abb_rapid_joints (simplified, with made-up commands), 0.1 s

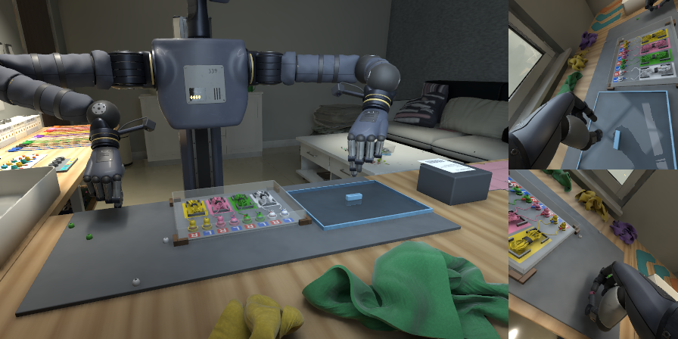R joints 94 76 -122 142 29 -63 84, 395 -258 32, 0 0 -100, 100 0 0, 0, tips 18 35 106, 19 55 108, 7 44 64, -10 41 57, -22 41 52. L joints 86 69 -90 103 100 -51 -20, 528 277 105, 0 0 -100, -64 77 0, 7, tips 15 -31 125, 16 -63 126, 6 -43 74, -10 -40 66, -21 -39 59. Torso joints 550. Base. Camera 1110 -147 324, -91 28 -30, 29 96 -2
T_ROB_R: MoveAbsJ [94.3,75.6,-121.7,141.6,29.4,-63.3,84.1], v10, fine, tool0;
T_ROB_R: g_MoveTo 0.0;
T_ROB_R: Set_thumb [17.9,35.3,106.3];
T_ROB_R: Set_index [19.4,54.6,107.8];
T_ROB_R: Set_middle [6.6,43.6,64.1];
T_ROB_R: Set_ring [-9.6,40.8,57.4];
T_ROB_R: Set_little [-21.6,41.0,51.9];
T_ROB_L: MoveAbsJ [85.9,68.9,-90.4,103.3,100.1,-50.9,-20.4], v10, fine, tool0;
T_ROB_L: g_MoveTo 7.0;
T_ROB_L: Set_thumb [15.0,-31.1,124.6];
T_ROB_L: Set_index [15.7,-63.1,125.6];
T_ROB_L: Set_middle [6.2,-43.3,74.0];
T_ROB_L: Set_ring [-9.8,-40.4,66.0];
T_ROB_L: Set_little [-21.4,-39.0,59.3];
Set_torso [550.4];
Set_base [0.0,0.0,0.0];

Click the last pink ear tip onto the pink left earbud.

T_ROB_R: MoveAbsJ [95.7,63.2,-116.9,140.4,36.9,-76.4,92.8], v500, fine, tool0;
T_ROB_R: Set_thumb [17.9,39.4,104.2];
T_ROB_R: Set_index [19.4,50.6,105.8];
T_ROB_R: Set_middle [6.6,44.6,62.8];
T_ROB_R: Set_ring [-9.6,41.6,55.9];
T_ROB_R: Set_little [-21.4,41.2,51.2];
T_ROB_L: MoveAbsJ [85.7,68.7,-90.4,102.7,100.4,-50.9,-20.9], v30, fine, tool0;
T_ROB_L: Set_thumb [14.4,-30.6,124.6];
T_ROB_L: Set_index [15.6,-62.3,125.6];
T_ROB_L: Set_middle [6.6,-42.8,73.3];
T_ROB_L: Set_ring [-9.8,-40.5,66.2];
T_ROB_L: Set_little [-20.8,-39.0,58.6];
